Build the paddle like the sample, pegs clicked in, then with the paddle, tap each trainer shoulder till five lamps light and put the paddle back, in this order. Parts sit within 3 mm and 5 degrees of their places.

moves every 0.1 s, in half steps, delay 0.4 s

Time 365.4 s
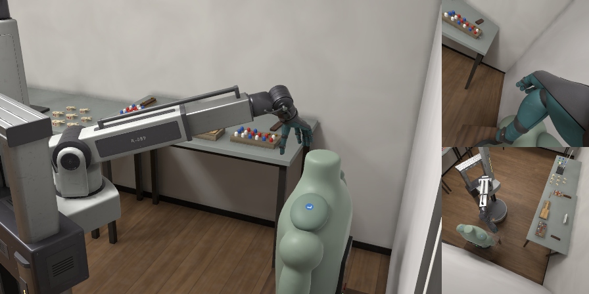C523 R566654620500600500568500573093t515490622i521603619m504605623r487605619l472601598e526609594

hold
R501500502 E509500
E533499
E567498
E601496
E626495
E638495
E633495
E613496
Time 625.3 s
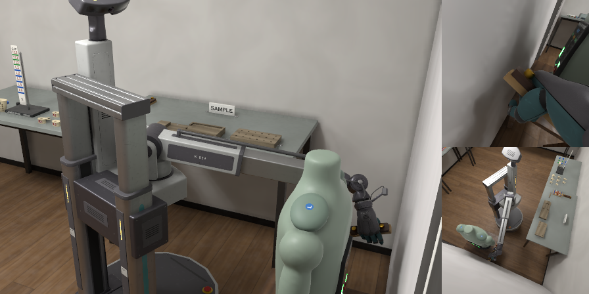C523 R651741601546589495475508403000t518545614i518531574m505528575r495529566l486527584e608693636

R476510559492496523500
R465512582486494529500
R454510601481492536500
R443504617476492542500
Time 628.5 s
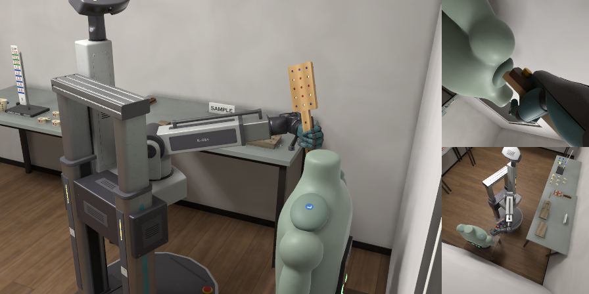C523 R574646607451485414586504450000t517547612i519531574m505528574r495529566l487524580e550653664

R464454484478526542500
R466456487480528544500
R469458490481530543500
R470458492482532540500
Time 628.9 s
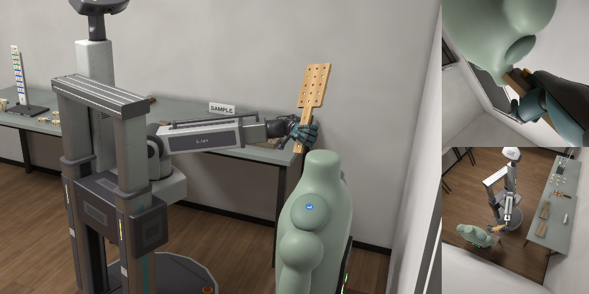C523 R565635601450453428573521435000t517547612i519531574m505528574r495529565l487524580e547653658

R474462494483532539500
R476464497483534539500
R477464499485536538500
R480466502484536536500
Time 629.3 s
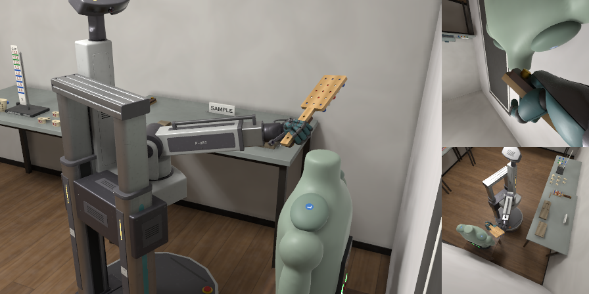C523 R558625598457427447551529419000t517547612i519531574m505528574r495529565l487524580e544655651

R481468504485538535500
R482470506484538533500
R483474504486538529500
R489478505489534525500
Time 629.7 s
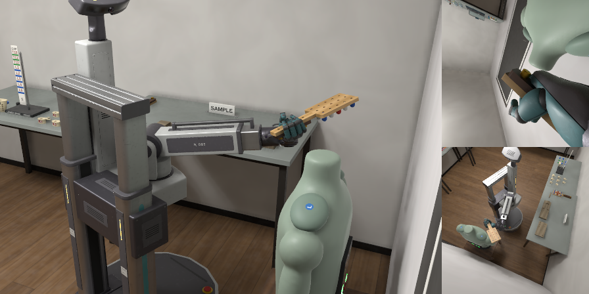C523 R554617598471410467521528406000t517547612i519531574m505528574r495529565l487524580e542656646

R492482506492528520500
R495488506493520515500
R498492504496512508500
R500494503
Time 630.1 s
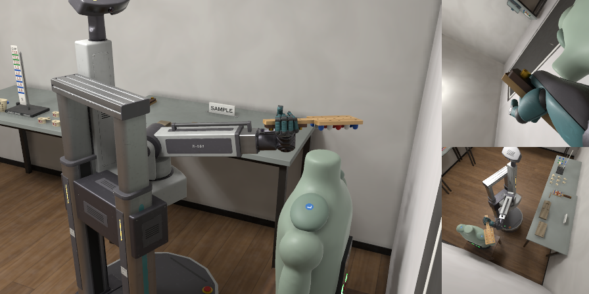C523 R550611599489402483488518402000t517547612i519531574m505528574r495529565l487524580e539657640

hold
R500498503500500493500
hold
R501496502500500493500
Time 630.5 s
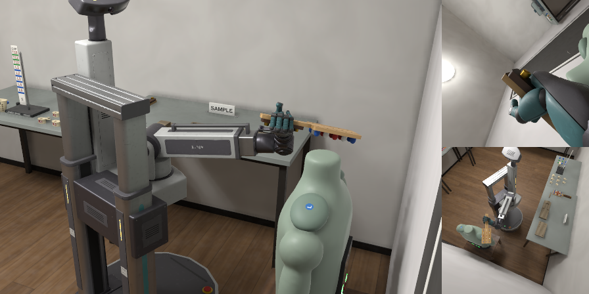C523 R550608600501401490471510405000t517547612i519531574m505528574r495529565l487524580e537658637

R501496502
hold
hold
hold
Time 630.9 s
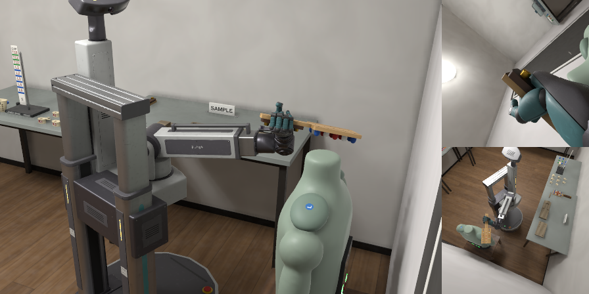C523 R549608600499401490470510405000t517547612i519531574m505528574r495529565l487524580e538658637

R503490480496496498500
R505482459493492500500
R507480448493492500500
R506500447492496506500
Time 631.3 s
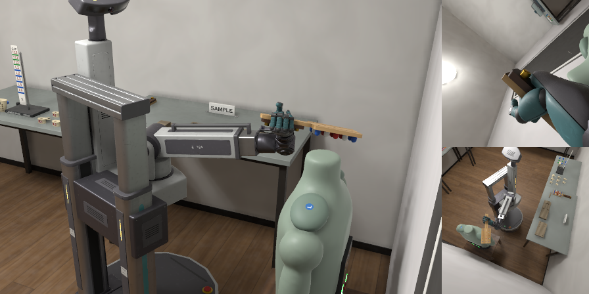C523 R549608600498401490471510405000t517547612i519531574m505528574r495529565l487524580e538658637

R502598430490508534500
R496668425489518554500
R497546482498506514500i500501500
R506370550508486460500t500503499i500502500
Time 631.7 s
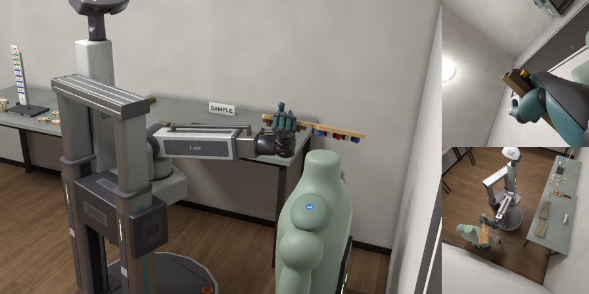C523 R551606591500400494475505403000t517547612i519531574m505528574r495529565l487524580e538657630

R508350553510484456500r500501493
R501446512504494485500
R498594455494512529500i500500499r500500496
R493670431488522553500i500498499
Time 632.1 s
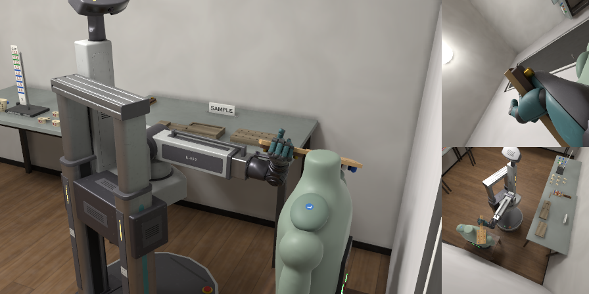C523 R551619583514401498471497404000t517547612i519532574m505528575r495529566l487524580e531674619

R497546482498506514500
R508370549508486460500i500498500
R509352555510486459500i500498501
R500448514504496488500
